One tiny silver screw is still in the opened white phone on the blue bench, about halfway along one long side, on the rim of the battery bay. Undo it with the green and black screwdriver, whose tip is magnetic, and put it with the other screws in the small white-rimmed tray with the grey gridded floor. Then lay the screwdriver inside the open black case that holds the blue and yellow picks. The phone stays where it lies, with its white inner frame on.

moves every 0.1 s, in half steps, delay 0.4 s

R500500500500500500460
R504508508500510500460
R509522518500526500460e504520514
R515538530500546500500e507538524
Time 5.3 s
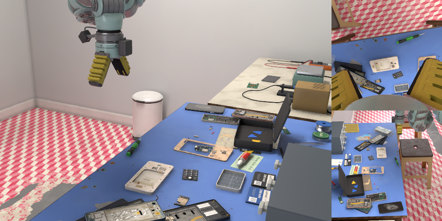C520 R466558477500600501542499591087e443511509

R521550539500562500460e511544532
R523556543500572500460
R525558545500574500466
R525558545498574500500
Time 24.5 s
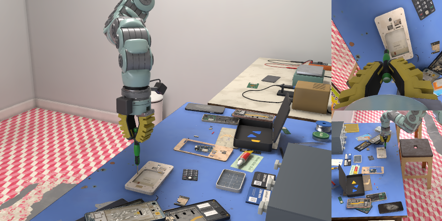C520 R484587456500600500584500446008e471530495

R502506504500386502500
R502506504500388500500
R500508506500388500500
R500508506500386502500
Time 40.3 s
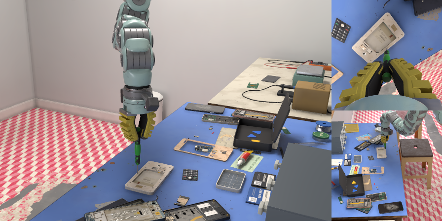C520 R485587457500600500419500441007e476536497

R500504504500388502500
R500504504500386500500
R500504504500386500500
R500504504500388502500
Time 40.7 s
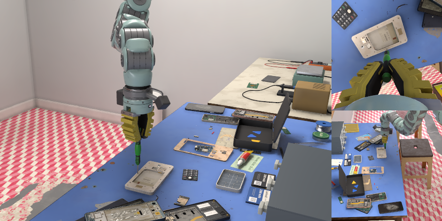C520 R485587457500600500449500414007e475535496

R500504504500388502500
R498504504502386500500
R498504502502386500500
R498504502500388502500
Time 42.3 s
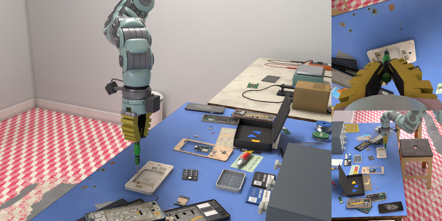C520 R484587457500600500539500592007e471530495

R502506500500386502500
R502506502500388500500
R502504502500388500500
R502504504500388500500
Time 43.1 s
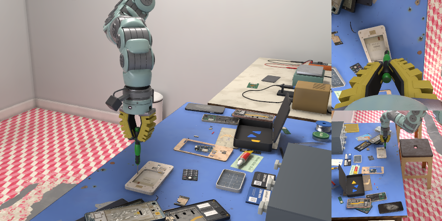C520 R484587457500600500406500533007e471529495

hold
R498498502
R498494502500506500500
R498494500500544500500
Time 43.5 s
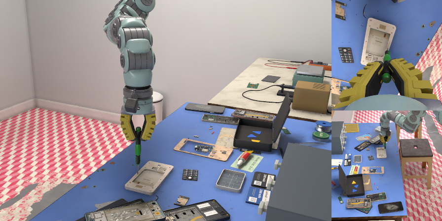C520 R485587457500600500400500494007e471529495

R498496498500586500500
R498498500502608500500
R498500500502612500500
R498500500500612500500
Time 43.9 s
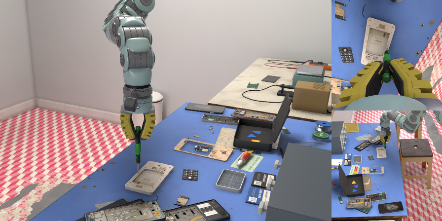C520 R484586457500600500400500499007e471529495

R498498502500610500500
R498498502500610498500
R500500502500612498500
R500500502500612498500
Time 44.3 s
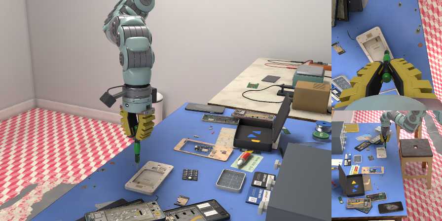C520 R484586457500600500428500569007e471529495

R500500502502612500500e498496502
R500500502502612500500
R500500500500612500500
R500500502500612498500
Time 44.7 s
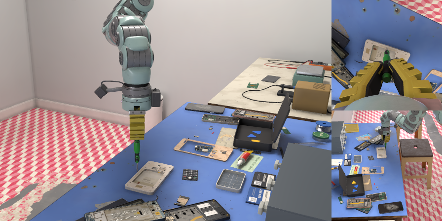C520 R484586457500600500501500600007e470530495

R500500502500612498500
R502500500500612500500
R502498500500612500500
R502498500500612498500
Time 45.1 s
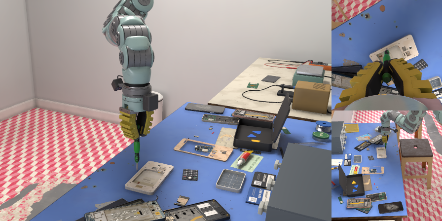C520 R484586458500600500573500568007e470530496

R502500500500612498500
R502500500502612498500
R502498500502612498500
R502498498500610500500
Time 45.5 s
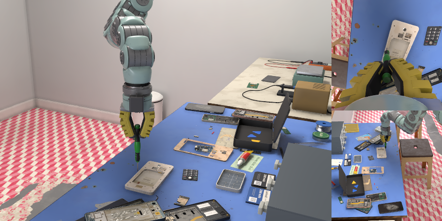C520 R484586458500600500600500503007e471531496

R502500496500610500500
R502500498500612498500
R500500498500612498500e504504500
R498500498500612500500
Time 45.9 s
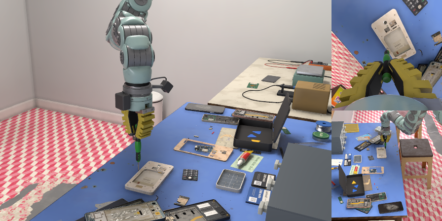C520 R484585458500600500563500422007e472533496

R500500498500612500500
R500500498500612498500
R498500498500604498500
R498498498500566500500
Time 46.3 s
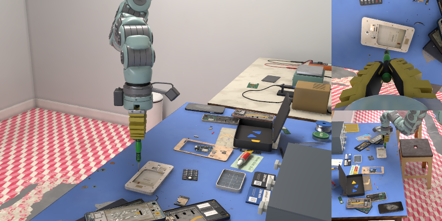C520 R485586458500600500487500401007e474534496

R500500500
R500500500500504500500
hold
hold
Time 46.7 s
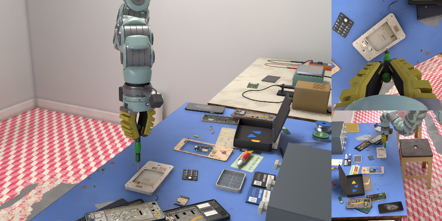C520 R485585457500600499422500438007e477535497

hold
R500502502
R500504502
R500508502
R500508500
R500506500
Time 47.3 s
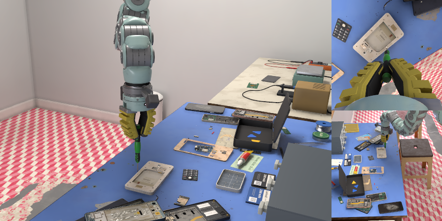C520 R485585457500600500419500441007e477535497

hold
R500502500
hold
hold
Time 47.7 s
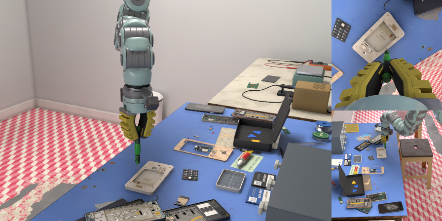C520 R485587457500600500419500441007e477536497

R502504500500456500500
R502504500500410500500
R502504502500390502500
R500504504500388502500
R500504504500386500500
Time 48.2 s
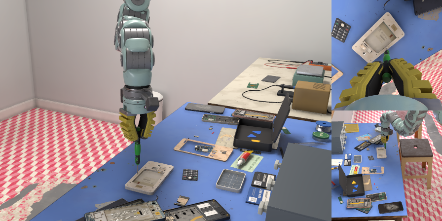C520 R485587457500600500421500439007e477536497

R498504504500386500500
R498504504500388502500
R500504504500388502500
R498504502502386502500
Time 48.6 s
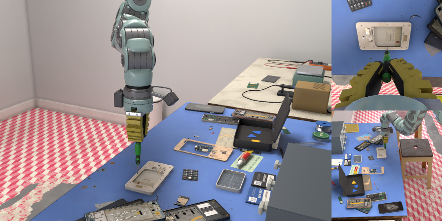C520 R485587457500600499488499401007e475535497

R498504502502386500500
R498504502500388500500
R498504502500388500500
R498504502500386502500
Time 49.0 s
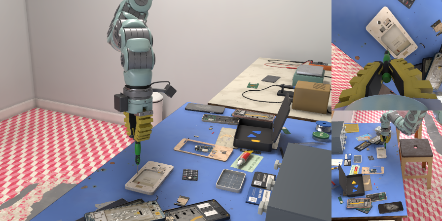C520 R484587458500600499564499423007e473534497

R500504500500386502500
R500504500500388502500
R500504500500388500500
R500504500500388500500
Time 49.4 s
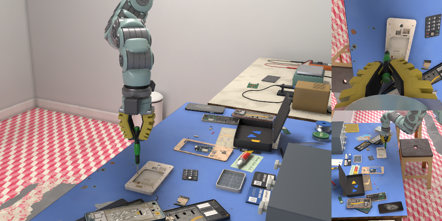C520 R484587458500600500600500494007e471532496

R500504500500386502500
R500504500500386502500
R500504500500388500500
R502504500500388500500
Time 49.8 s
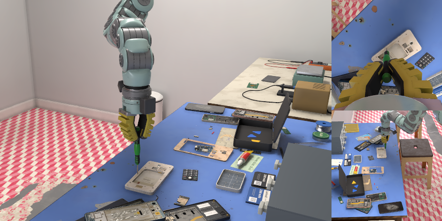C520 R484587457500600500579500561007e471531496

R502504500500386500500
R502504500500386500500
R502506502500388500500
R504506502498388500500
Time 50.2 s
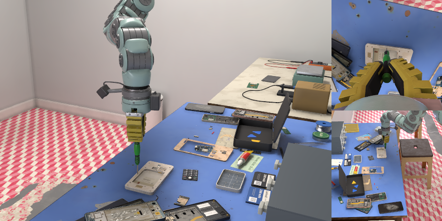C520 R484587457500600500500500600007e471530495

R504506502500386500500
R502504502500386502500
R502504504500396500500
R500506504500434500500
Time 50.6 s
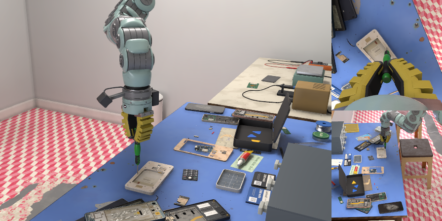C520 R484587457500600500427500568007e471529495

R498506502500474500500
hold
hold
R498498502
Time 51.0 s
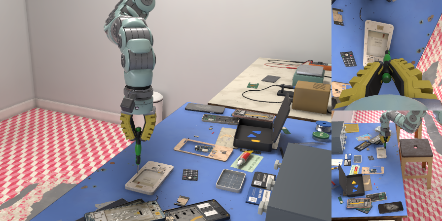C520 R485587457500600500400500499007e471529495

R498492502500508500500
R498494500500544500500
R498496498500586498500
R498498500500608498500
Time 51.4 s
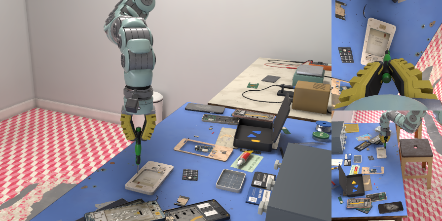C520 R485587457500600500400500493007e471529495

R498500500502610500500
R498500500502610500500
R498500500500612500500
R498500502500612498500
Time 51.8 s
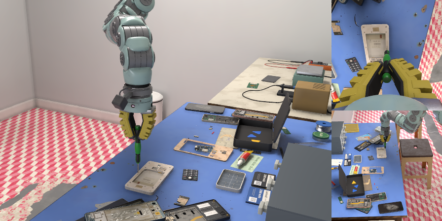C520 R484586457500600499406500535007e471529495

R500500502500612498500
R498498500500612500500
R500500502502612500500
R500500502502612498500e498498500
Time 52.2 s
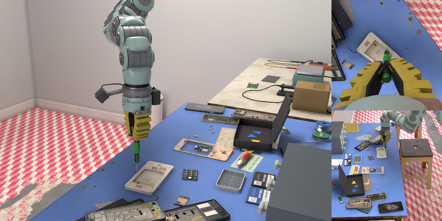C520 R484586457500600500452500587007e471530495

R500500502500612498500
R500500502500612500500
R502500502500612500500
R500500500500612500500
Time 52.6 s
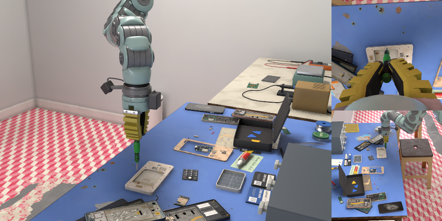C520 R484586458500600500531500595007e471531495

R500500500500612498500
R502498500500612498500
R502498500500610498500
R502500500500610500500
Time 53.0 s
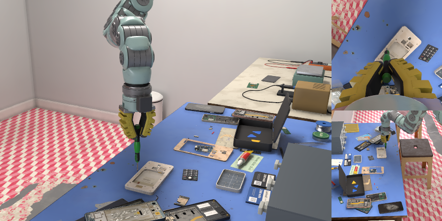C520 R484586458500600500594500533007e471531496

R502500500502612500500
R502500500502612498500
R502500498500612498500
R500500498500612500500
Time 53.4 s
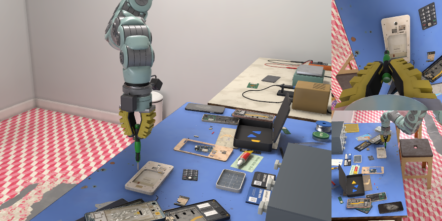C520 R484586458500600499589500454007e472533496

R500500498500612500500
R500500498500612500500
R500500498500612498500
R500498498500612498500
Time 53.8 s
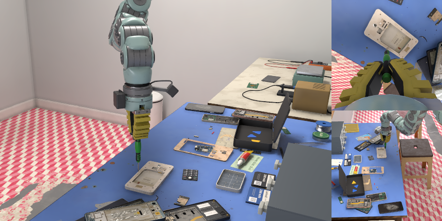C520 R485586458500600500527500404007e474534497

R498500498500604500500
R500500498500566500500
hold
R500500500500504500500
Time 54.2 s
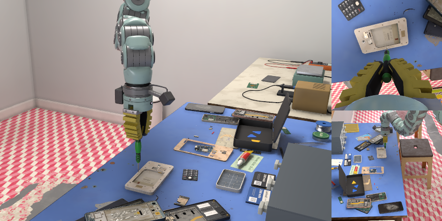C520 R485586457500600500448500415007e477535497

hold
hold
hold
hold
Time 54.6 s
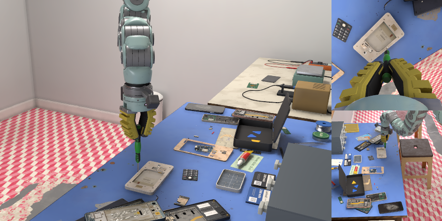C520 R485586457500600500419500441007e479536497

R500504502
R500506502
R500508500
R500506498
R500504500
hold
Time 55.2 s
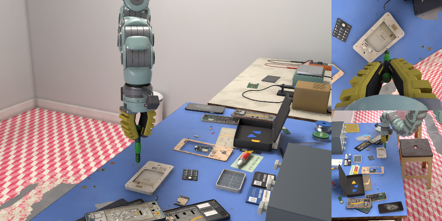C520 R485586458500600500419500441007e479536497

hold
R500500502
hold
R500498500
hold
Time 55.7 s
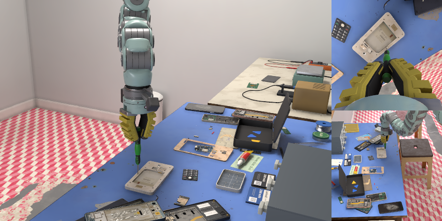C520 R485587457500600500419500441007e479536497

R500500498
R500504500
hold
hold
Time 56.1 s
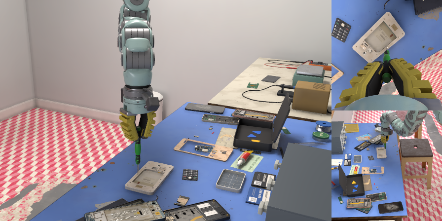C520 R485587457500600500419500441007e479536497

R500500500
hold
R498498498
hold
R500500498
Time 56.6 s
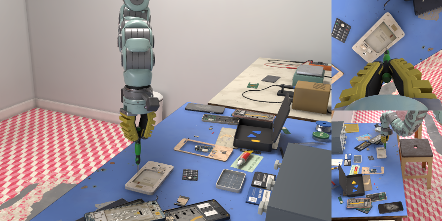C520 R485587457500600500419500441007e479536497

R500504500
hold
hold
R500500502
hold
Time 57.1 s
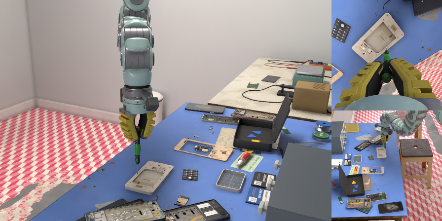C520 R485587457500600500419500441007e479536497

R500498502
hold
R500500500
R500502500
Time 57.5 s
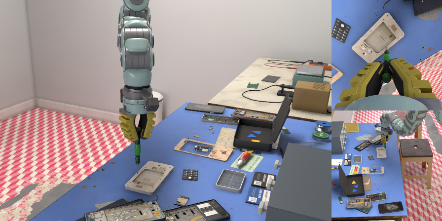C520 R485587457500600500419500441007e479536497

R500502500
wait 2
R500500500
hold
R500498498
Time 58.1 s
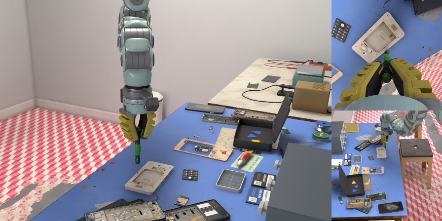C520 R485587457500600500419500441007e479536497

hold
R500500498
R500504500
hold
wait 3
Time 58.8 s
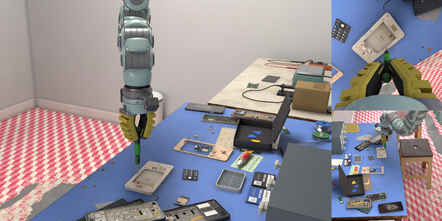C520 R485587457500600500419500441007e479536497

R500500502
hold
R500498502
hold
R502500500
R502504498
hold
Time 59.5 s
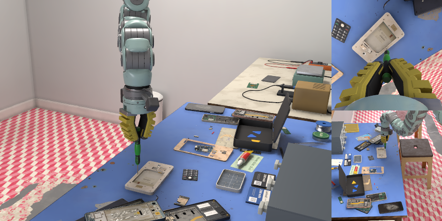C520 R485587457500600500419500441007e479536497

hold
hold
R498500500
hold
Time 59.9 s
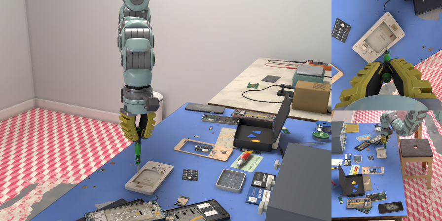C520 R485587457500600500419500441007e480536497

R498498500
hold
R500502498
R500504498
hold
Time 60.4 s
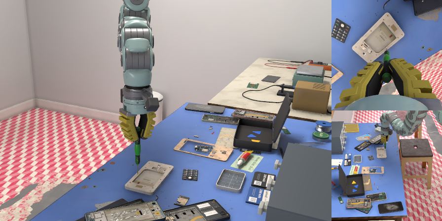C520 R485587457500600500419500441007e479536497

hold
R502504502500454500500
R504504502500410500500e482498499
R502504504500390500500
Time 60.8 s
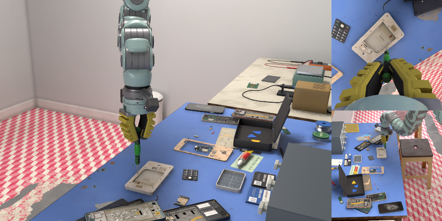C520 R485587457500600500419500441007e479536496

R500504504500388500500
R500504504500386502500
R500504504500386502500
R498504504500388500500
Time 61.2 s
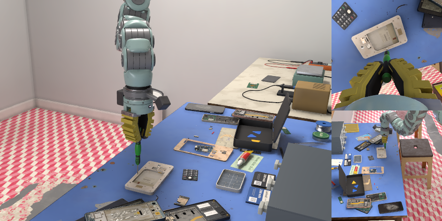C520 R485587457500600500449500414007e478536496

R498504504500388500500
R498504502500388502500
R498504502500388502500
R498504502500386500500
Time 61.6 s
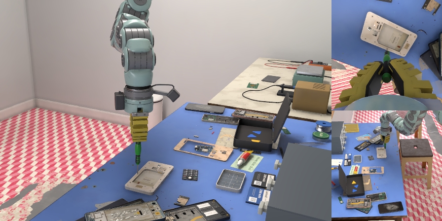C520 R485587457500600500528500404007e475535496

R498504502500386500500
R500504500500388502500
R500504500500388502500
R500504500500386500500
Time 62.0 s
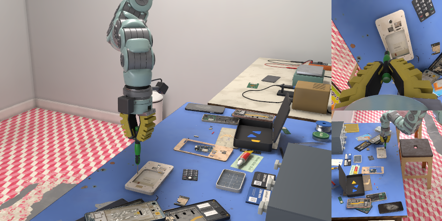C520 R484587458500600500589500455007e473534496

R498504500500386500500
R500504500500388500500
R500504500500388502500
R502504498500388502500
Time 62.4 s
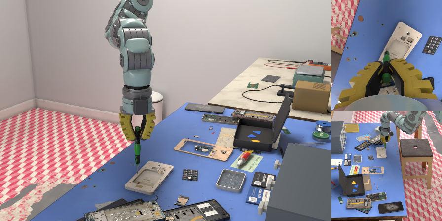C520 R484587457500600500594500534007e471532496

R502504498500386500500
R502504500500386500500
R502504500498388500500
R502504500500388500500
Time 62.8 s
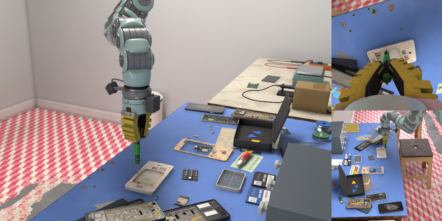C520 R484587457500600500540500592007e471531495

R502504500500386500500
R504504502500386500500
R504504502500388500500
R504506502500388500500
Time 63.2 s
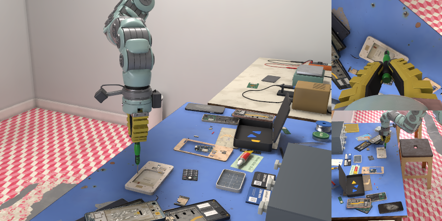C520 R484587457500600500460500592007e471530495

R502506502500394500500
R500504502500432500500
R500504502500474500500
hold
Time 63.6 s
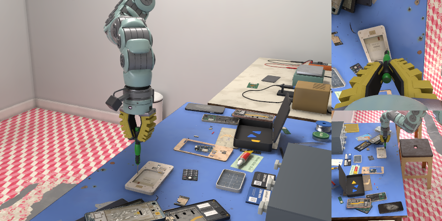C520 R484587457500600500406500534007e471529495

hold
R500498502
R500494502500506500500
R498492500500544498500
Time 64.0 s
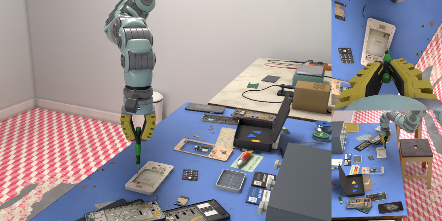C520 R485587457500600500400500494007e472529495

R498496498500586498500
R498498498500608500500
R498500500500612500500
R498500500500612500500
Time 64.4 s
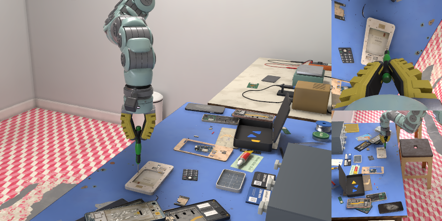C520 R485586457500600500400500499007e471529495

R498500502502610498500
R498498500500610498500
R496498500500612500500
R500500502500612500500
